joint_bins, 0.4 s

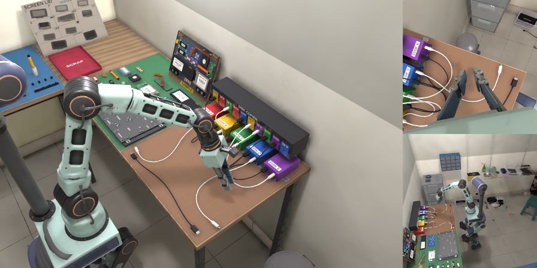R joints -5 13 -26 110 -8 42 40, 489 -205 116, 21 -27 -94, -81 -59 -1, 21. Torso joints 234. Base. Camera -32 -771 1082, 42 59 -69, 80 -59 -1

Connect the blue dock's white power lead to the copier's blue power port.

124 118 108 158 109 119 184 40 128 128 128 128
